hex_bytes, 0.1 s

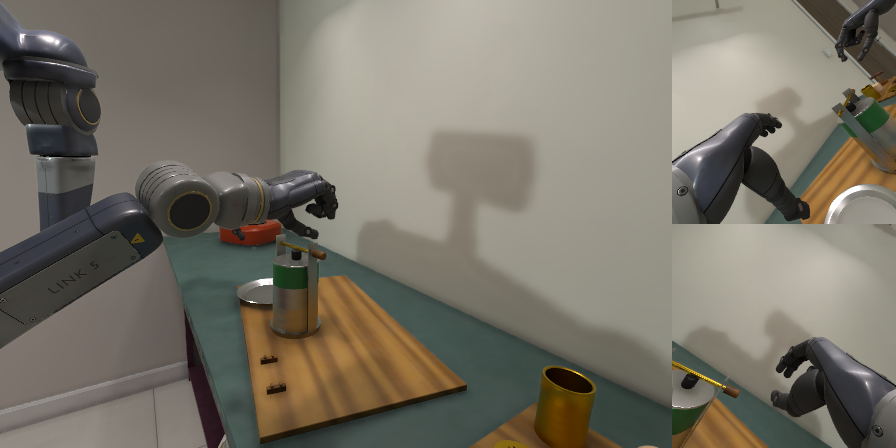R -26 94 524, 47 67 57, 50 -74 46, 26, tips 14 26 124, 24 67 125, 6 67 125, -10 40 66, -21 40 59. L -200 148 820, 74 68 -6, -66 73 18, 96, tips 15 18 119, 21 -112 120, 4 -113 122, -13 -113 118, -28 -110 98. Base. Camera 360, 0 18 98, 100 -2 0

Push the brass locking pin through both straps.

done
